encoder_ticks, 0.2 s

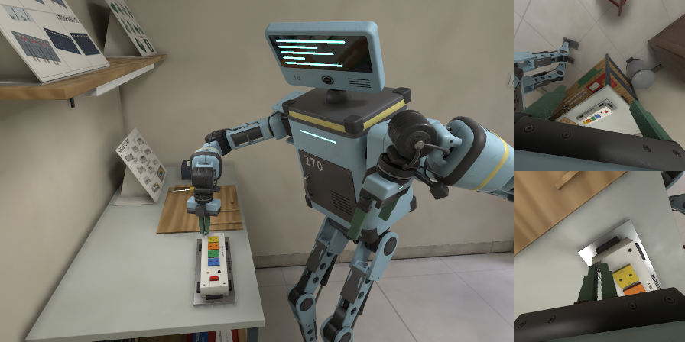R joints 81 45 -79 105 -112 86 -167, 455 -216 67, 1 0 -100, -73 69 0, 8. L joints 10 94 34 119 116 -99 -44, 340 401 363, 5 -25 -97, 98 18 0, 110. Torso joints 463. Base. Camera 881 819 715, -49 -79 -35, -85 52 2
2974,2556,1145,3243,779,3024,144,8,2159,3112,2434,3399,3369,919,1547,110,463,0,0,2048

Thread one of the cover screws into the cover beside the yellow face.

2967,2554,1152,3242,774,3027,208,0,2159,3113,2434,3398,3369,920,1547,110,463,0,0,2048
